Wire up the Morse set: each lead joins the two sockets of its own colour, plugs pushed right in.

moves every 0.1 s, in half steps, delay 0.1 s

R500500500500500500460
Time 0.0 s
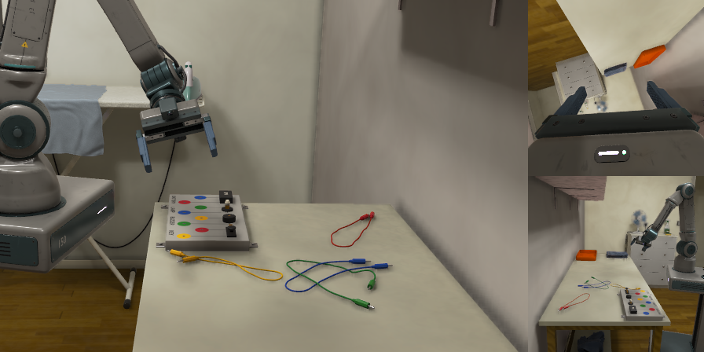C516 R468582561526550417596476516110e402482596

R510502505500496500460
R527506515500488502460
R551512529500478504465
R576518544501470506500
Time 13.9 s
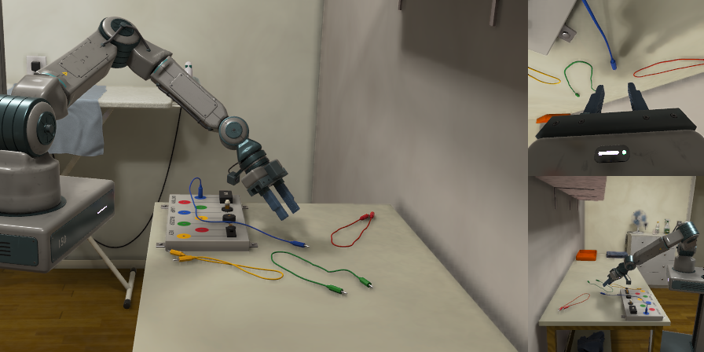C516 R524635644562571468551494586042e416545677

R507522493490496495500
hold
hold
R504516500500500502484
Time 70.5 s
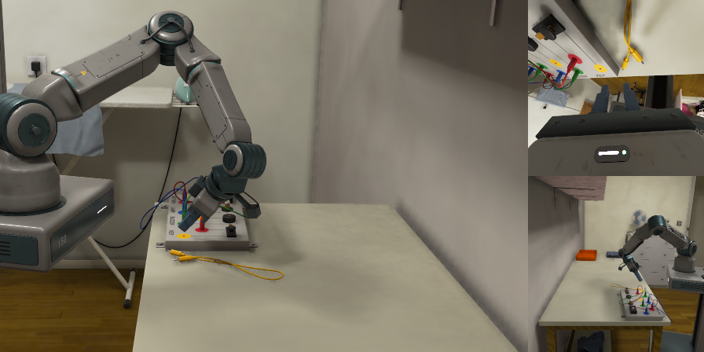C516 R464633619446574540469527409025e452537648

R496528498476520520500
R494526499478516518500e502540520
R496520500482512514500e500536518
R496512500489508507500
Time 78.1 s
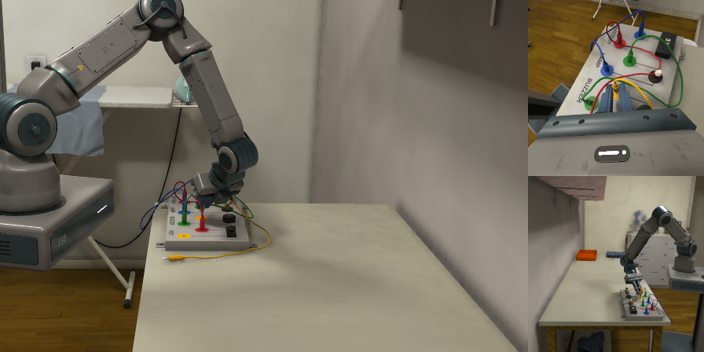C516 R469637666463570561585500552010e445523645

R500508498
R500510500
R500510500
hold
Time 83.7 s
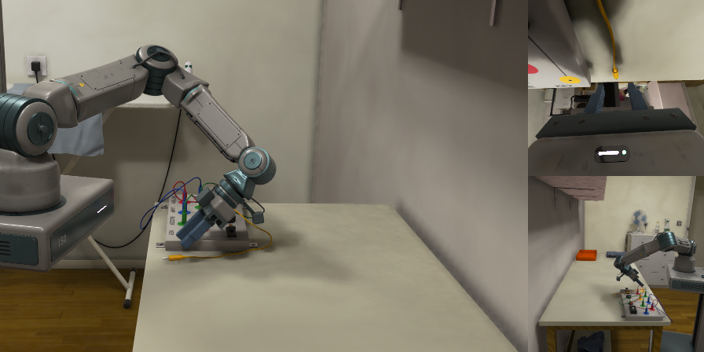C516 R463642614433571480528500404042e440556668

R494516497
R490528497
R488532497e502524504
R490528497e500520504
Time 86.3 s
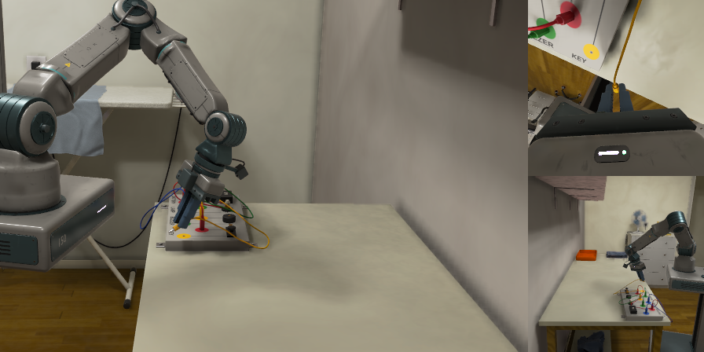C516 R462632617463593498559522423010e429529664

R503480512528480479500
R503484514528480481500
R502486516526480481500
R502490516526482479500
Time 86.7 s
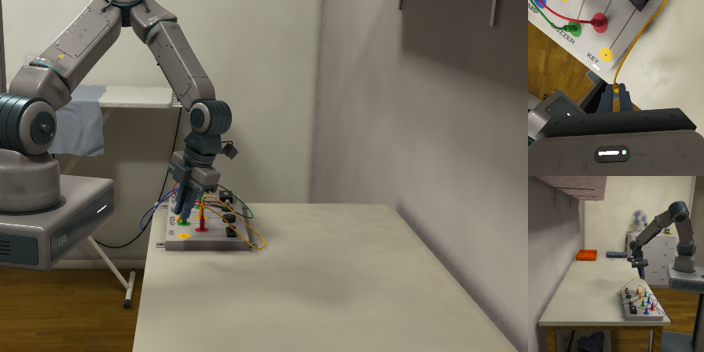C516 R462628620476596513574527438010e425516656

R502494518528482479500e498462460
R502496518528480479500
R502498518526480479500
R500502518526480479500
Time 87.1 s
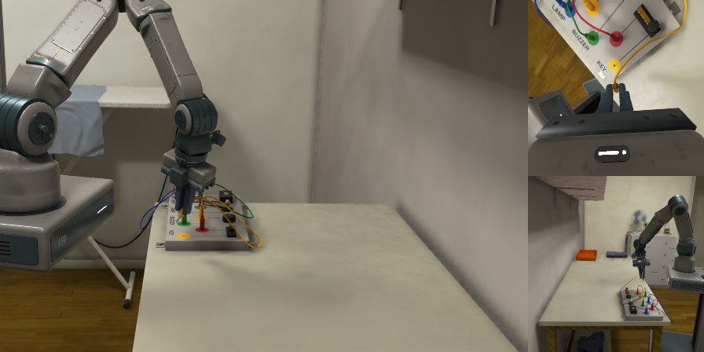C516 R462627624488595530586525455010e425508647

R500506518528480479500
R502510518528480479500
R502512518526480479500e540514482
R502514520526480479500e545524489
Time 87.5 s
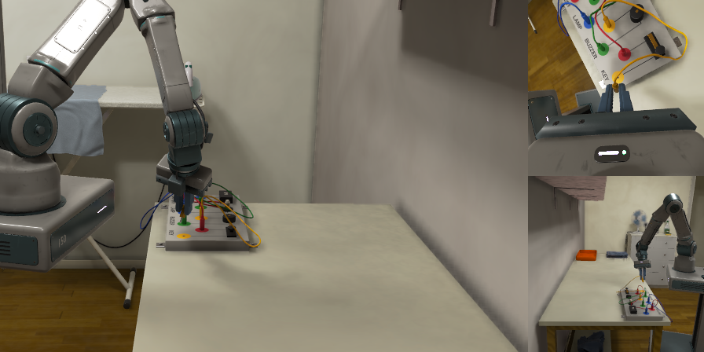C516 R463628627497588547594518473010e430505639

R500516520528480479500e552530485
R500520518528480479500
R498522518526480479500
R496520516522484482500
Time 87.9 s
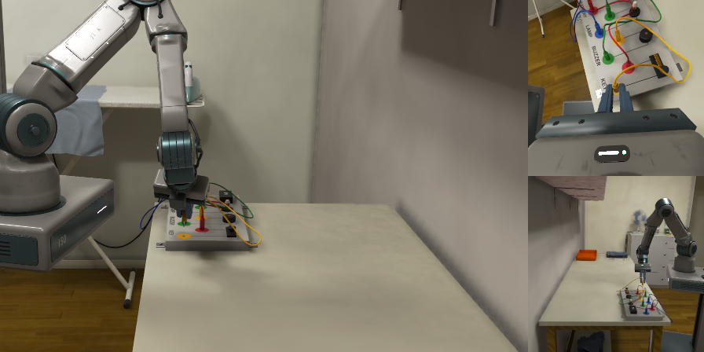C516 R463632632501577564599507490010e441511636

R497514510515488488500
R498506504509494495500
R498502502
R500500500500500500500
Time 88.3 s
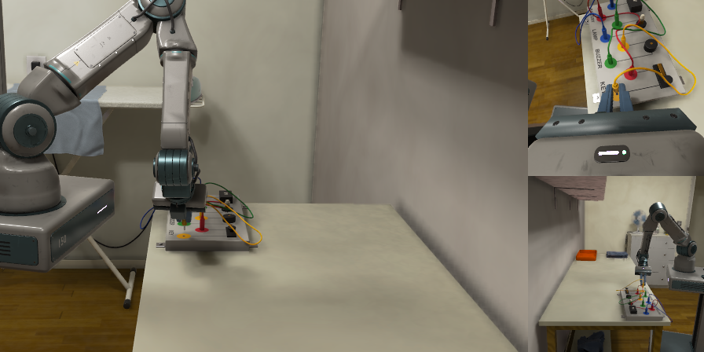C516 R462635633502570571600500497010e449518634

hold
R500502498
R500510498
R498516498
R498516498
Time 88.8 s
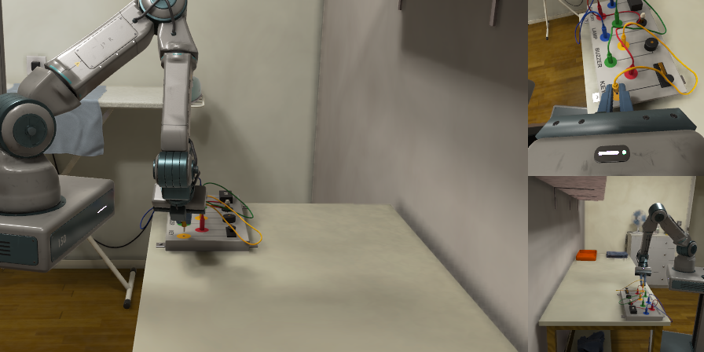C516 R462636633502570571600500497010e450519634

R500512498e509516507
R500512500
R500512500
R500508500
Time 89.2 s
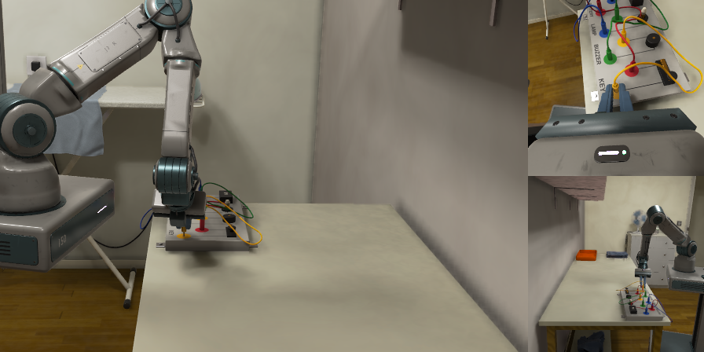C516 R462639633502570571600500497010e452522635

R500504500
hold
hold
R500514500
R500526500
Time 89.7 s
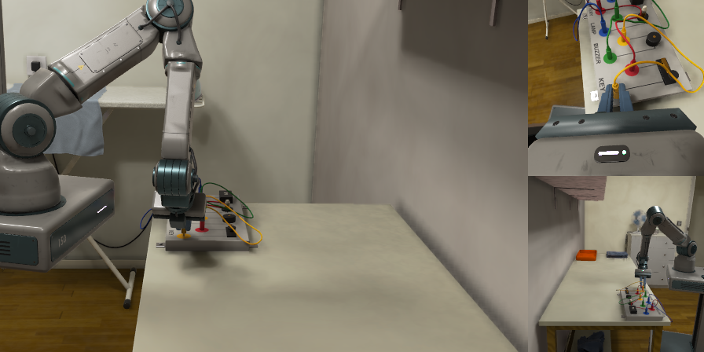C516 R462640633502570571600500497010e453523635

R500530502
R500532502
R500530502
hold
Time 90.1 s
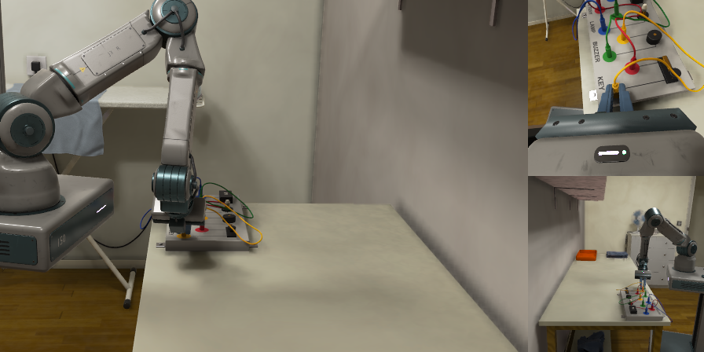C516 R462642633502568573600500497010e456526634

R500518502
R500508500e488498515
R500506500
hold
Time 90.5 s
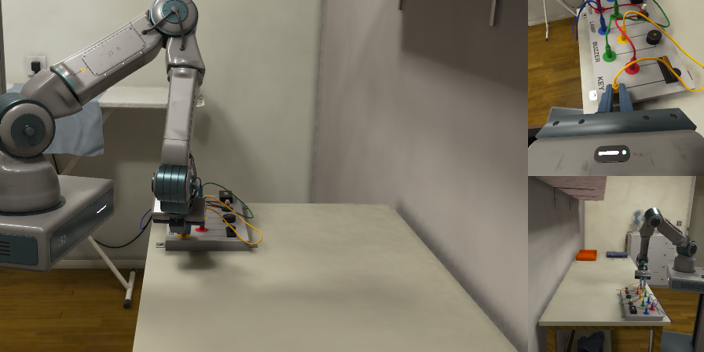C516 R462642633502569573600500497010e455526634

hold
R500504500498500500515
R500500498
R499490490
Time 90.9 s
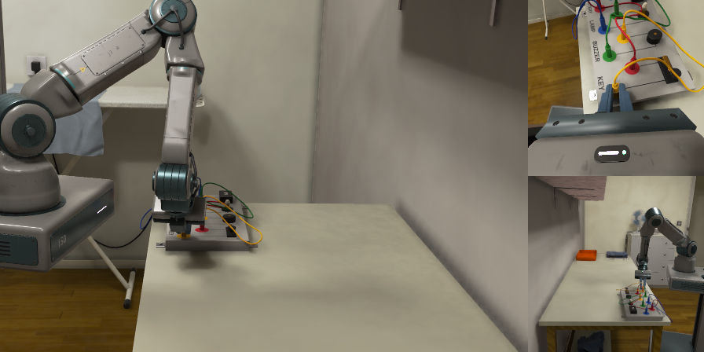C516 R462642633502570572600500497022e454526635

R498476478
R498456466
R498438460500500500515e473448473
R498428462
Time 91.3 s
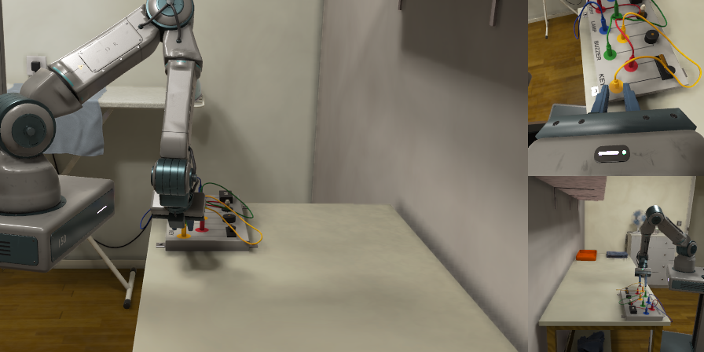C516 R462637629502570571600500497025e453521631

R498428466500500502520
R499440474
R500456484
R500476496
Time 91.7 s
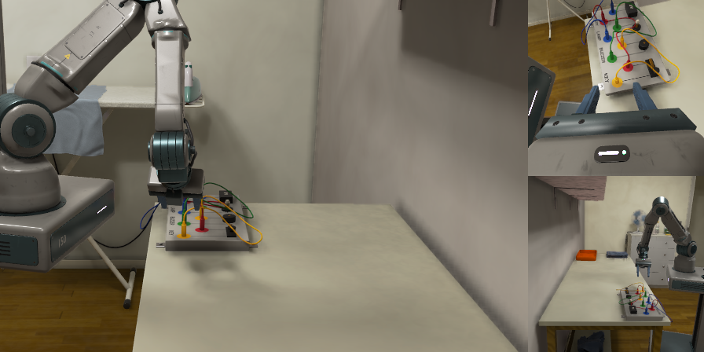C516 R462622621502570571600500497060e444508625

hold
hold
R500500498
hold
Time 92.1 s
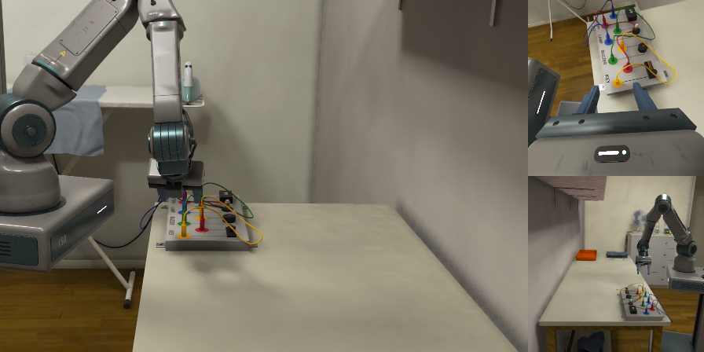C516 R462619621502570571600500497060e441505624

R500500500
hold
hold
hold
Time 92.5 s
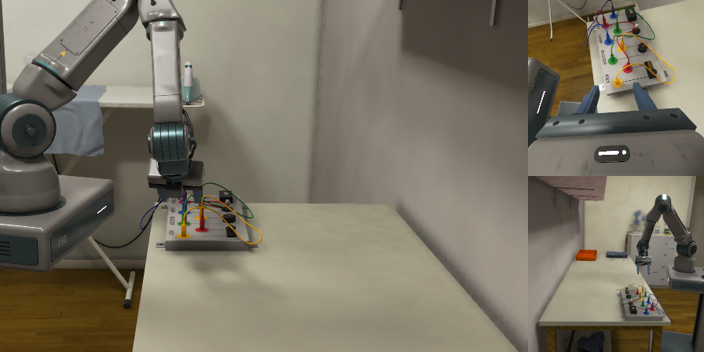C516 R462619621502570571600500497060e441505624

hold
hold
hold
hold
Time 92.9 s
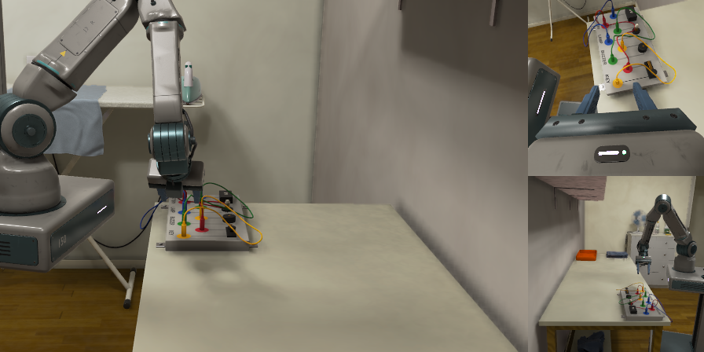C516 R462619621502570571600500497060e441505624

hold
hold
hold
hold
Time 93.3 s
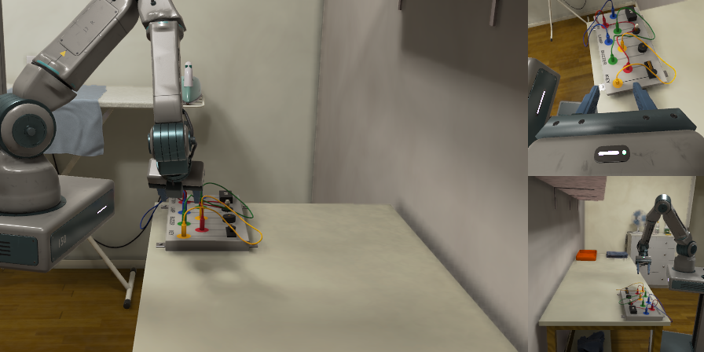C516 R462619621502570571600500497060e441505624

done
